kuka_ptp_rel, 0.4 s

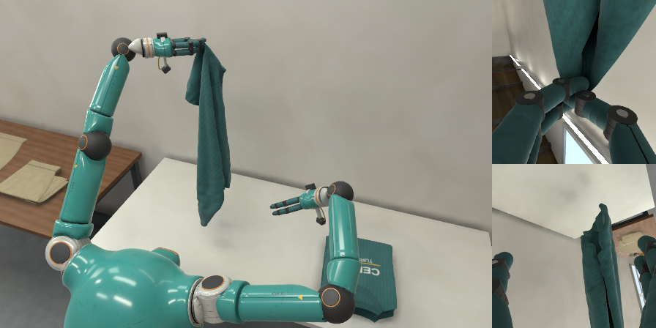R joints 85 113 -54 99 145 -72 -127, 416 -356 448, 41 62 -67, -80 60 7, 126, tips 0 -75 146, 12 74 147, -12 74 147. L joints 145 36 -61 16 -51 61 64, 551 11 890, 56 -83 0, 83 56 0, 0, tips 0 -6 141, 12 6 143, -12 -2 147. Torso joints 479. Base. Camera -549 -499 1319, 76 24 -60, 32 -95 2

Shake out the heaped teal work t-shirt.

R: PTP_REL {A1 3.29, A2 -6.57, A3 3.79, A4 -15.62, A5 4.94, A6 -12.56, A7 -10.12}
L: PTP_REL {A1 -0.04, A2 0.11, A3 -0.03, A4 0.28, A5 -0.03, A6 -0.10, A7 0.14}
